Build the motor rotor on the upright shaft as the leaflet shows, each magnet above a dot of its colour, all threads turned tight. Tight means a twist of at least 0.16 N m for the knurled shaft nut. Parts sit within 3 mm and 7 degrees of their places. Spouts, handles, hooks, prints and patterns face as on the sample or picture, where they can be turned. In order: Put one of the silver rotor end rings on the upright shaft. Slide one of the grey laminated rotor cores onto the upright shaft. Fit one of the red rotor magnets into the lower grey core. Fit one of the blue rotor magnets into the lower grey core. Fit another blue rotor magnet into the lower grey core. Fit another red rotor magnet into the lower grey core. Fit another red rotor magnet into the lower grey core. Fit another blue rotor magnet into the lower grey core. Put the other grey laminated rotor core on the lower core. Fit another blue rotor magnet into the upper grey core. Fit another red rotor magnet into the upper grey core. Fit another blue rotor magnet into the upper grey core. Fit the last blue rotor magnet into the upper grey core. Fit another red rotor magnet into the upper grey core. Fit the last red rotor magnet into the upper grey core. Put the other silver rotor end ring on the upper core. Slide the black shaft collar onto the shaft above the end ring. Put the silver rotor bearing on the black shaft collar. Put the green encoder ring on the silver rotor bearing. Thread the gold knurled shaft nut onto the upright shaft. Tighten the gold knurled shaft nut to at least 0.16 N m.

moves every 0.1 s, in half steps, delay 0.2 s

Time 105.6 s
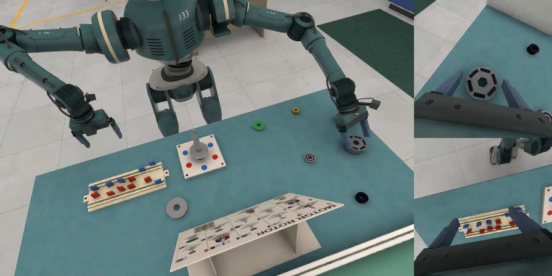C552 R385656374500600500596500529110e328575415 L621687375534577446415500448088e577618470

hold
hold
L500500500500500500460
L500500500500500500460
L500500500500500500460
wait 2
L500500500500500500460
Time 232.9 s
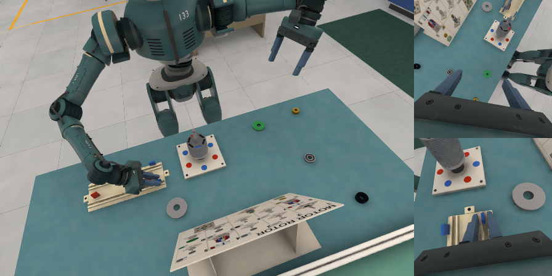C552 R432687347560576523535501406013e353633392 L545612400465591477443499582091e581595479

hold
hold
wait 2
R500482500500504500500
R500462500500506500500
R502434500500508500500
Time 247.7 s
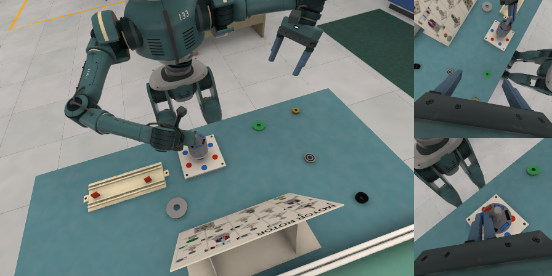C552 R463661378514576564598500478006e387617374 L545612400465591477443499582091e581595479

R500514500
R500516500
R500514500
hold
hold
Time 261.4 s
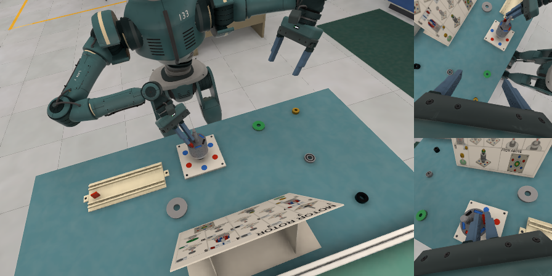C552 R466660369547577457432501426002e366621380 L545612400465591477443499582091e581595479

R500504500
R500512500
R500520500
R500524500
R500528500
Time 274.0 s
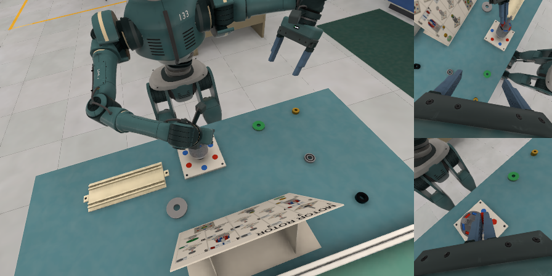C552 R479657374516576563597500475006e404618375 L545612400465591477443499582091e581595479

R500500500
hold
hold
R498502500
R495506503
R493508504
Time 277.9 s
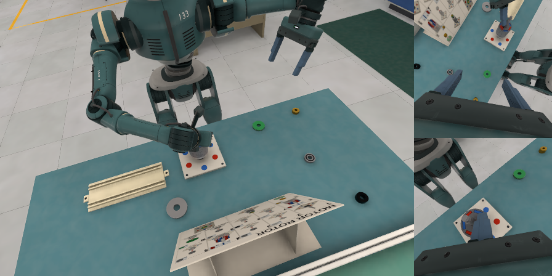C552 R477659375515576564597500477000e402620375 L545612400465591477443499582091e581595479

R500514500
R500520500
R500524500
R500528500
R500530502
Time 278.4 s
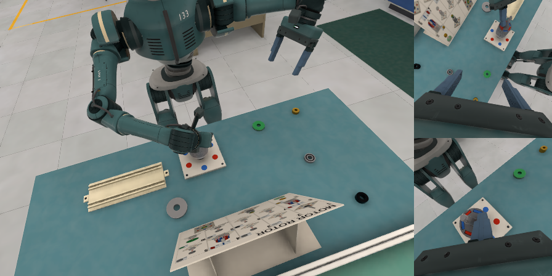C552 R477662375516575564597500477000e402621375 L545612400465591477443499582091e581595479

R500528502499500502500
R500526500
R500520500
hold
hold
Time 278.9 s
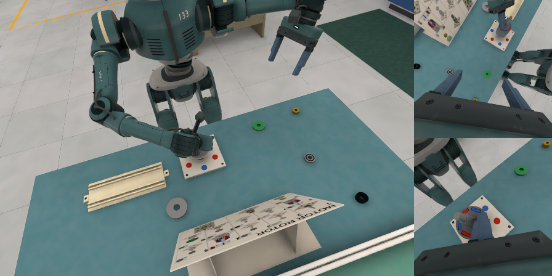C552 R477665375515576564597500477000e403622376 L545612400465591477443499582091e581595479

R497502488
R493492473498504500500
R476490452494516501500
R458496444490526502500
R444512446489532505500
R441526451491534504500
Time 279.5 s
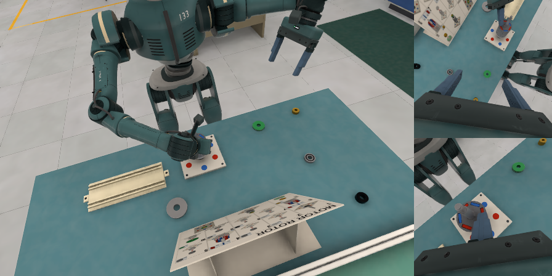C552 R473664368519577560595501469000e398620375 L546612400465591477443499582091e581595478

R437532452491536504500
R435534452489534505500
R435534452491532506500
R437532454493528506500
R450524463495518505500
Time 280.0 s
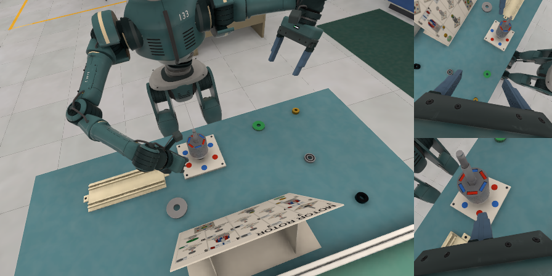C552 R456672355532584544581501441000e379622377 L545612400465591477443499582091e581595479

R467514475497510503500
R485506487
R495502495
hold
hold
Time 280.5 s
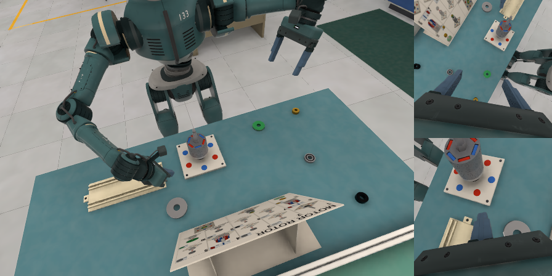C552 R447676347534586537573501431000e374622378 L545612400465591477443499582091e581595479

B501501500
B507505500
B518513500
B528521501
B534525501
R502500500 B533524500
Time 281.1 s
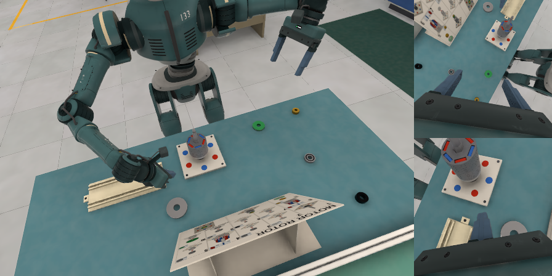C552 R451676344534586537573500431000e381622373 L550612397466591477443500582091e587595474

B526519500
B514510500
hold
hold
hold
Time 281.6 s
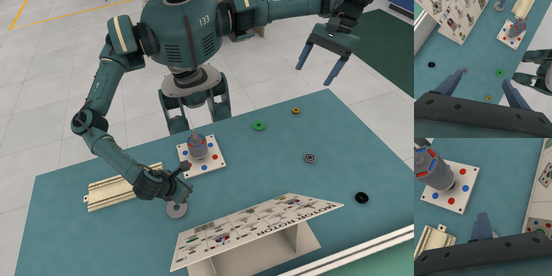C552 R465676333534586538573501432000e392622364 L564612386465591477443499582091e599595465

hold
hold
hold
R498498500500500500540
R495488495500504500540
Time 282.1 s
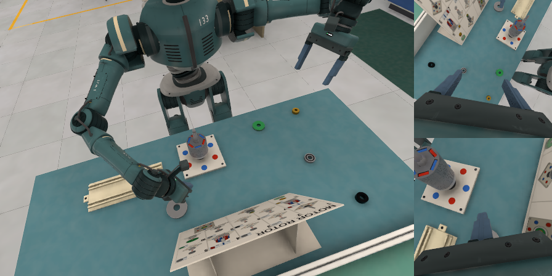C552 R465676334534586537573501432000e391622365 L563612387465591477443499582091e598595465

R487480489500508500540
R470492477500516500540
R454512464500526500540
R447530459500530500540
R451540460500526500540
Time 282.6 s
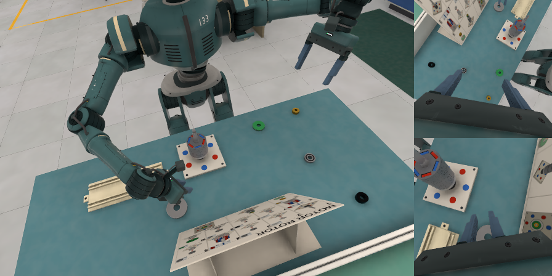C552 R460674330537586534566501425034e387621366 L563612387465591477443499582091e598595465

R469540475500518500540
R487532489500508500540
R497518497
R500506500
hold
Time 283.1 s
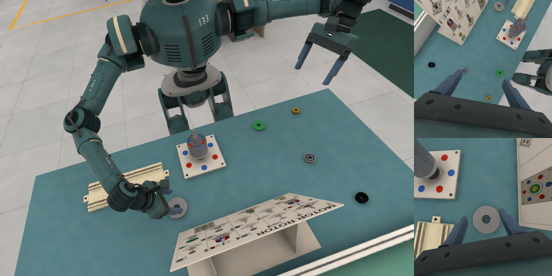C552 R451683323542586528553501415079e384624368 L563612387465591477443499582091e598595465

hold
R500512498
R500524498500500500490
R501534498
R501536498
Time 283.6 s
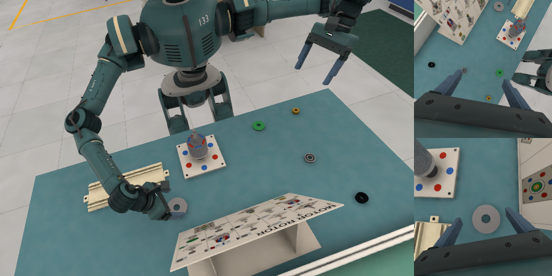C552 R451685323542586528553501415097e385625368 L563612387465591477443499582091e598595465

R500532498
R500522500
R500512500
hold
hold
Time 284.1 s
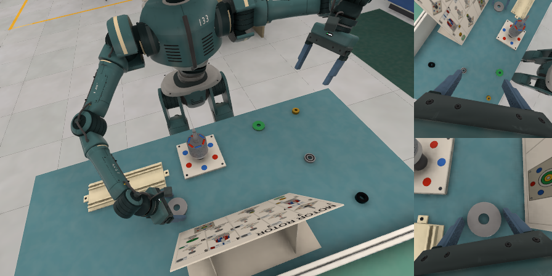C552 R451693323542586528553501415087e387628368 L563612387465591477443499582091e598595465

R500500500500500500460
R500500500500500500460
R500500500500500500460
R500500500500500500460
R500500500500500500490
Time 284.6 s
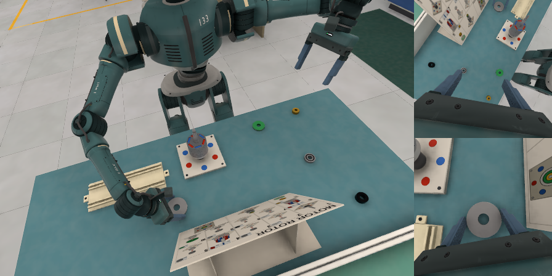C552 R451693323542586528553501415075e387628368 L563612387465591477443499582091e598595465

R500500500500502500490
R500500500500502500490
hold
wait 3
R500484500
R500464500
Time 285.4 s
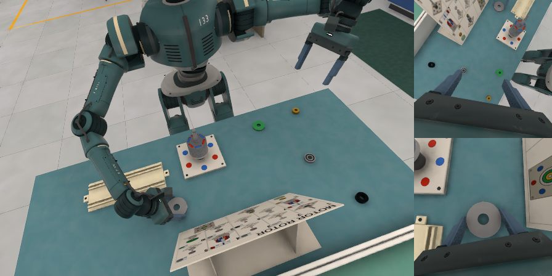C552 R451693323542586528552501415075e387628368 L563612387465591477443499582091e598595465

R500436500
R502416501
R503404505
R506402515
R510408531
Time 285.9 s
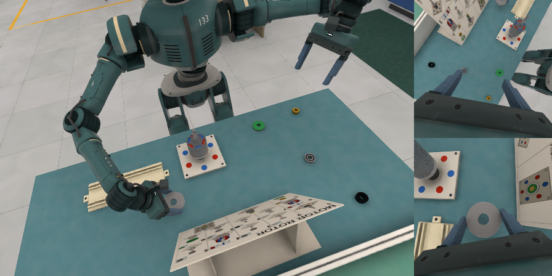C552 R452675323542586527552501415075e382621367 L563612387465591477443499582091e598595465

R518414547
R523426562
R526438572
R530452581
R533460587502498500500
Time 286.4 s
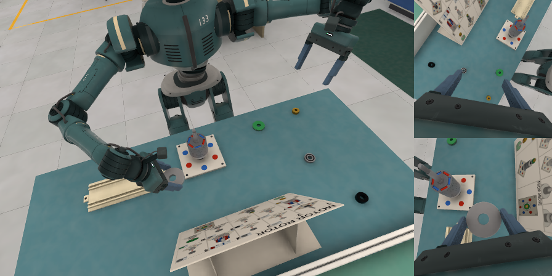C552 R457654337542587527552501415075e375614369 L563612387465591477443499582091e598595465

R534464589
R533466587
R532470589e498488499
R531474587e503486495
R530484581
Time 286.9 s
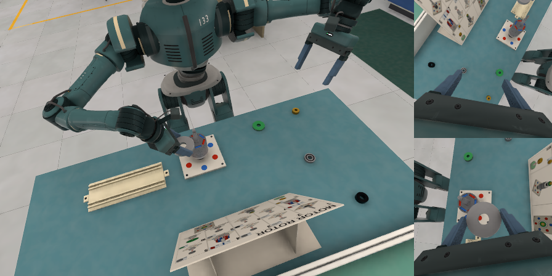C552 R466644361542587527553501415075e373612369 L563612387465591477443499582091e598595465

R528496571
R518512547
R507522521
R502516508
hold
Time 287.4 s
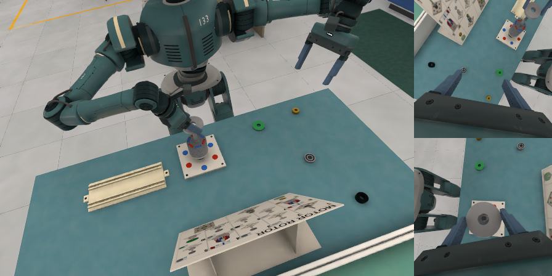C552 R471644376542586527553501415075e375613368 L563612387465591477443499582091e598595465

hold
R500508498
R497518497
R498524499
R498526500
R500526500
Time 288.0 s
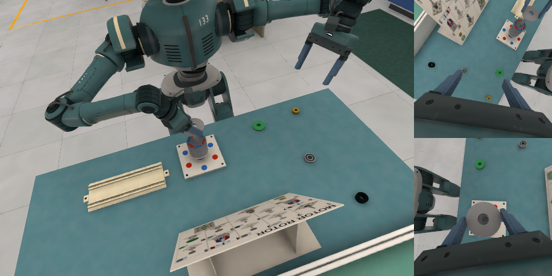C552 R471647376542586528553501415075e375614369 L563612387465591477443499582091e598595465

R500524500
R500524500
R500524500
R500520500
R500516498
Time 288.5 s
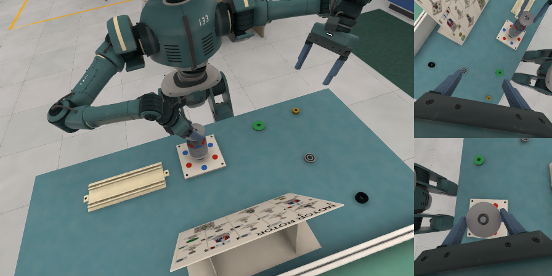C552 R471655376542586528553501415075e374617370 L563612387465591477443499582091e598595465

R500514498
R498514500
R499514502
R500514500
R500516500
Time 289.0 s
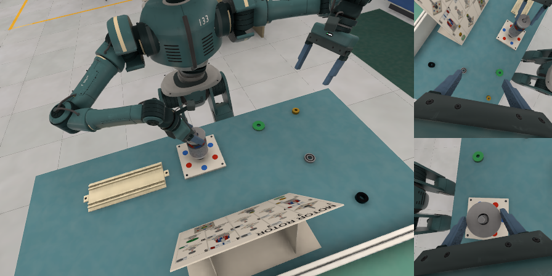C552 R471660376542586528553501415075e374619371 L563612387465591477443499582091e598595465

R500514500
R500514500
R500514500
R500514500
R500512500
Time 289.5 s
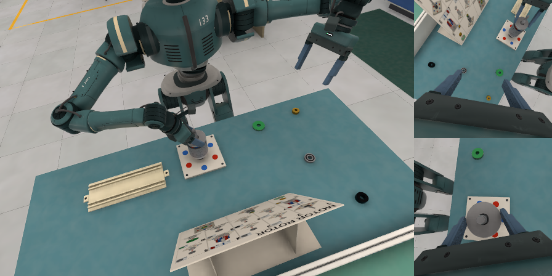C552 R471663376542586527553501415075e374621372 L563612387465591477443499582091e598595465

hold
hold
R500504500500500500516
hold
hold
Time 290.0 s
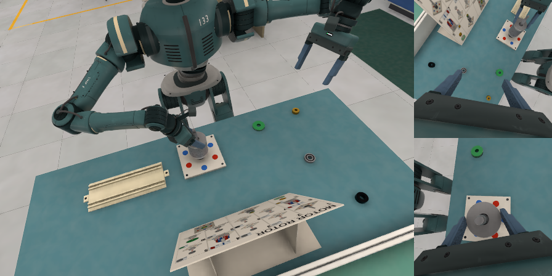C552 R471665376542586527553501415075e374622372 L563612387465591477443499582091e598595465

hold
hold
hold
R494484499
R485466496500502500500
R465450492500506500500
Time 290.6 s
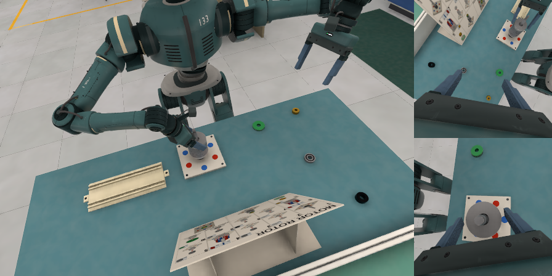C552 R471665376542586527553501415091e373621372 L563612387465591477443499582091e598595465

R443440487500508500500
R428438484500508500500
R422438484500508500500
R422440484500510500500
R422440482500510500500
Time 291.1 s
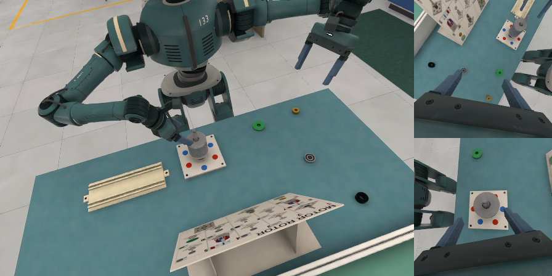C552 R455649373544586524547500412091e359612380 L563612387465591477443499582091e598595465

R419440481500510500500
R419440481502510500500
R420440482502510500500
R420440482500510500500
R419440481500510500500
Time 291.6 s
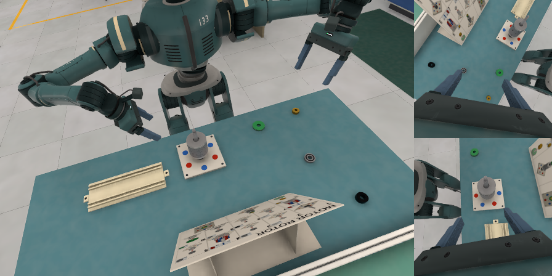C552 R433632367547586520537501407091e345602395 L563612387465591477443499582091e598595465

R419442481500510500500
R424444483500508500500
R433448485500506502500
R450462488500504502500
R467476492
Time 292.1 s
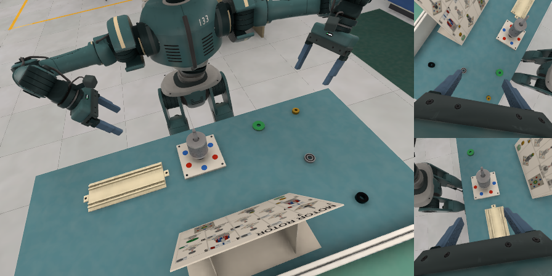C552 R414618363548586516530500405091e339597406 L563612387465591477443499582091e598595465

R485488497
R496496499
hold
hold
L506496490500496500500
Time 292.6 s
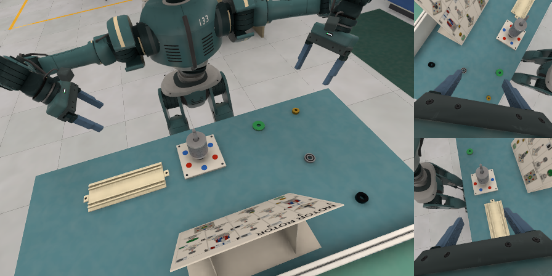C552 R407613362548586515529500404091e339597407 L563612387465591477443499582091e598595465

L514496480499490502467
L526516463497480505500
L537540448495470505500
L543558438495464505500
L546566435495464503500
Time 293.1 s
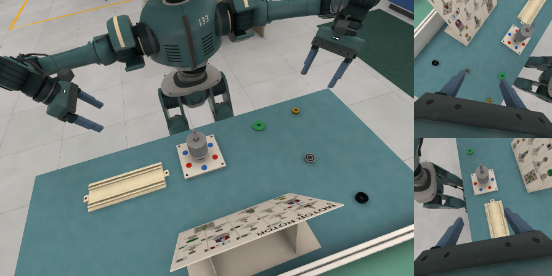C552 R408613362548586515529501404091e339597407 L570617378467589469429499571065e598596464

L546568435493464504500
L546568435493464504500
L548568435493464504500
L548570435492462502500
L548570435492464502500
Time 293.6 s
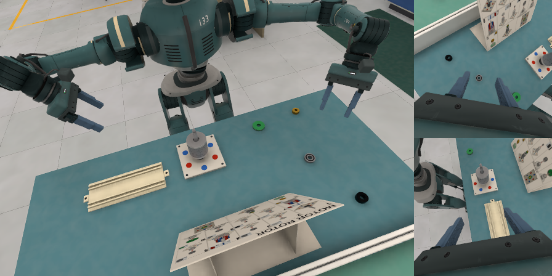C552 R408613362548586515529501404091e339597407 L581634362476586456411499546058e598602460

L548568435492464502500e494514466
L548570435492462502500e491516465
L548568437490462500500
L548570437490464500500
L550570436492464500500
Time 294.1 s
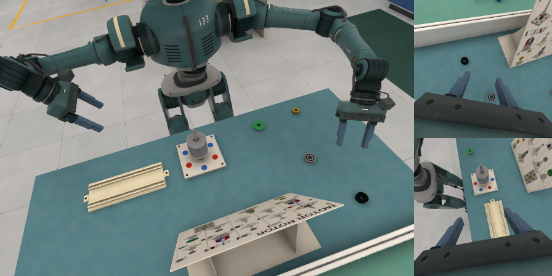C552 R408613362548586515529500404091e339597407 L594653344492583444401500514058e596607450

L550570436492462500500
L548572437491462498500
L546572444493466498500
L540570451493472498500
L527558467496480499500
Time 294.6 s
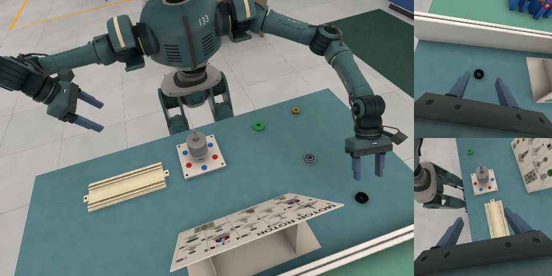C552 R408613362548586515529501404091e339597407 L607673328512579439402500481058e588616434

L512540483498490499500
L504520493498496499500
hold
hold
hold
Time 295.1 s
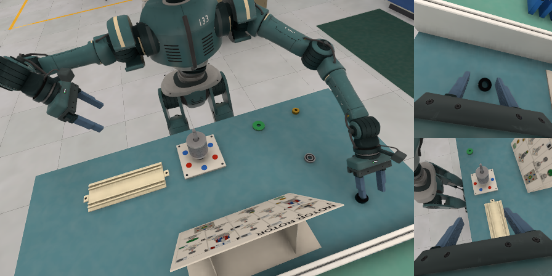C552 R408613362548586515529501404091e339597407 L611682323518577439404500471058e583621427

L494510499
L487522497500500500490
L485534497
L489536498
L492534500
L498526500
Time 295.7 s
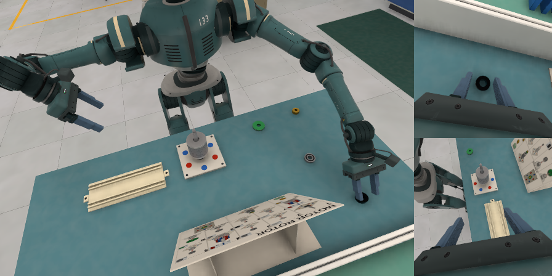C552 R408613362548586515529501404091e339597407 L608688323518577439404500471048e581624426

L500514500
hold
hold
L500500500500500500460
L500500500500500500460
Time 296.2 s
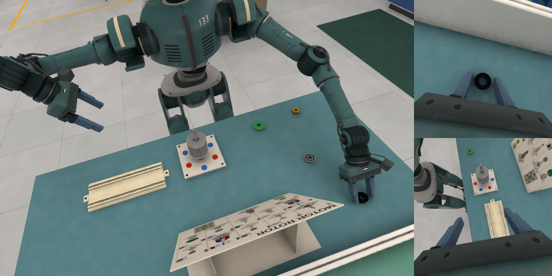C552 R408613362548586515529501404091e339597407 L608692323519577439404500471048e579625425

L500500500500500500460
L500500500500500500464
hold
hold
hold
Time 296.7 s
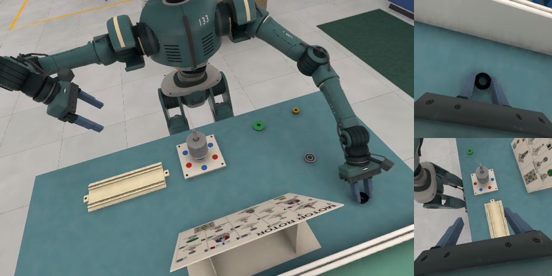C552 R408613362548586515529501404091e339597407 L608692323519577439404500471033e579625425

hold
L498480500
L494458501
L477436508500504500500
L454426515500510500500
L432430525500516500500
L413444531500520500500
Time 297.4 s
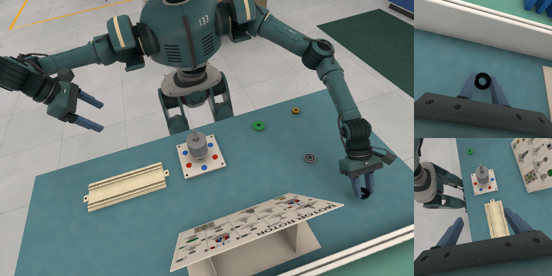C552 R408613362548586515529501404091e339597407 L602680324517577438403501475033e585619431

L403458534500522502500
L399466535500522502500
L397468535500522500500e514482525
L395470536500522500500
L396470538500524500500
